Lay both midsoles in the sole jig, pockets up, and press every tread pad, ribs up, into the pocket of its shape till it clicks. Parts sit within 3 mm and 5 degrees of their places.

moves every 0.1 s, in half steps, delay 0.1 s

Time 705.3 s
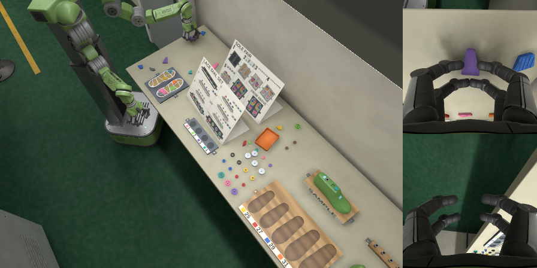C562 R380889480515598487563500577037t518473631i518526631m482526631r482474631e322841547 L453902650511598483583500556020t518518631i518483631m482494631r482506631e369846652

L471446453
L458456429
L446474408500498500500
L439488395
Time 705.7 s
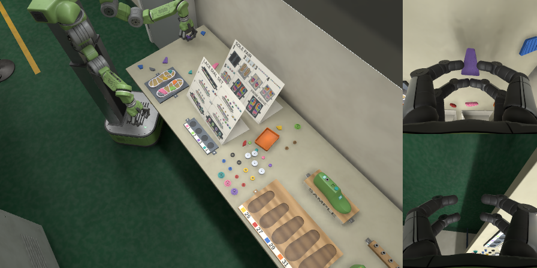C562 R380888481515598487563500577037t518473631i518526631m482526631r482474631e322841547 L447891640512598483583500556020t518518631i518483631m482494631r482506631e364845649

L436496389499498501500
L436500389499498501500
L437502390499498501500
L437500390499498501500
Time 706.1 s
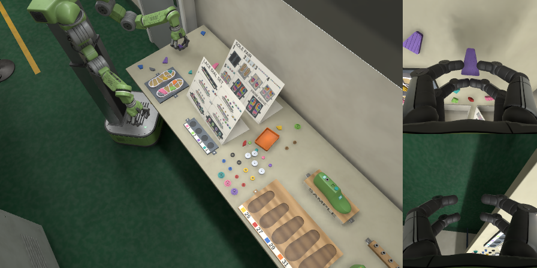C562 R380889480515598487563500577037t518473631i518526631m482526631r482474631e322841547 L434890617512598484581499558020t518518631i518483631m482494631r482506631e354848644

L436500389499498501500
L436500389499498501500
L436500389499498501500
L436500389497498500500
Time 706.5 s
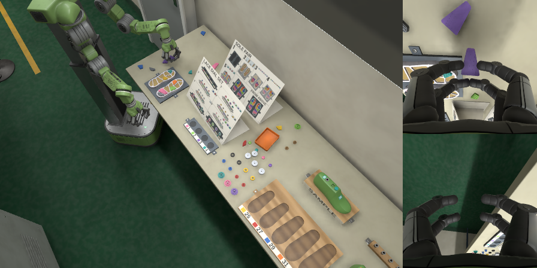C562 R380889480515598487563500577037t518473631i518526631m482526631r482474631e322841547 L421890593512598485580499559020t518518631i518483631m482494631r482506631e349849640

L437502390497498500500
L439502395499498501500
L449508410499498501500
L458512429
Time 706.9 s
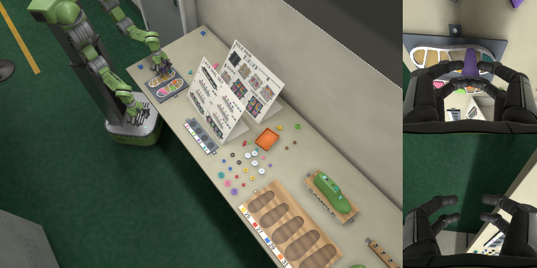C562 R380889480515598487563500577037t518473631i518526631m482526631r482474631e322841547 L406890567512598485579499561020t518518631i518483631m482494631r482506631e350850632

L474518456
L486520480
L494518494
L497510500
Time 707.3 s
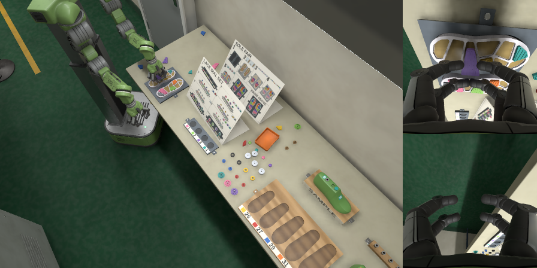C562 R380889480515598487563500577037t518473631i518526631m482526631r482474631e322841547 L401894558512598485579500561020t518518631i518483631m482494631r482506631e350851629

hold
L500500503
hold
hold
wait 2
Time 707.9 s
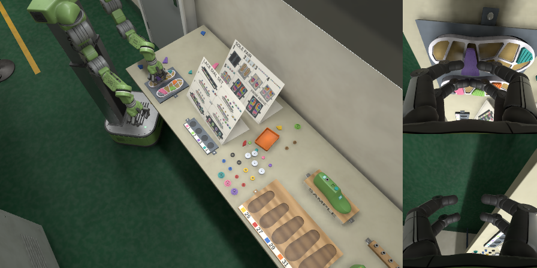C562 R380889480515598487563500577037t518473631i518526631m482526631r482474631e322841547 L401895558512598484579500561020t518518631i518483631m482494631r482506631e350851629

hold
L499498504
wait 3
L499500504500498500500
L496502507
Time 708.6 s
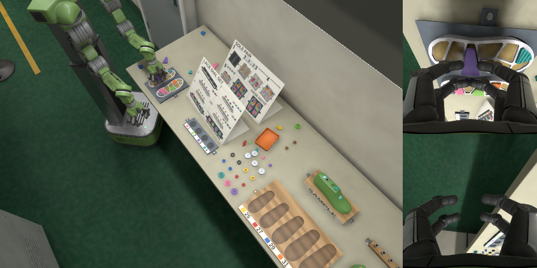C562 R380889480515598487563500577037t518473631i518526631m482526631r482474631e322841547 L401895559512598484579500561020t518518631i518483631m482494631r482506631e350851629

L496506507500498500500
L497508506
L499508504
L499506501
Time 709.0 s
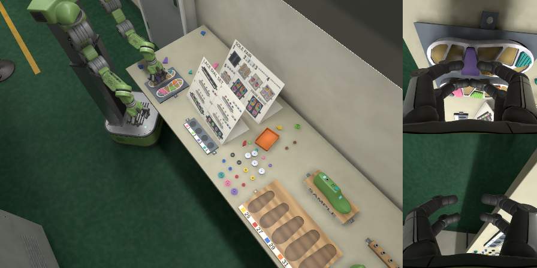C562 R380889480515598487563500577037t518473631i518526631m482526631r482474631e322841547 L401897559512598485578500562020t518518631i518483631m482494631r482506631e349851630

hold
L499500501
hold
hold
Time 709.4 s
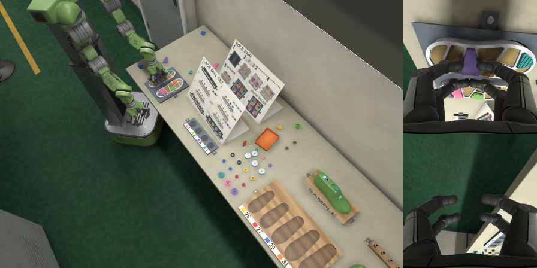C562 R380889480515598487563500577037t518473631i518526631m482526631r482474631e322841547 L401898559512598485578500562020t518518631i518483631m482494631r482506631e349851630

Lt500498499i500504498m500503498r500497498
Lt500499499i500501499m500501499r500499499
Lt500501500i500499500m500499500r500501500
Lt500502500i500498500m500499500r500501500
Li500497500m500497500r500503500
